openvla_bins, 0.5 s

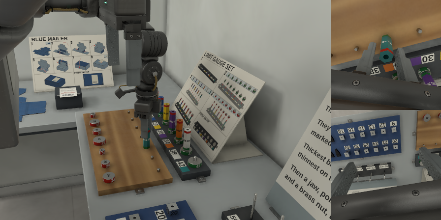R -74 -73 529, -3 91 41, -40 -39 83, 110. L -62 70 1001, -3 91 41, 21 -39 90, 35. Base. Camera 540, 3 -91 -41

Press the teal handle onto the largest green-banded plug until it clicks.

128 128 128 128 128 128 255 128 133 130 128 128 128 81 128 128 128
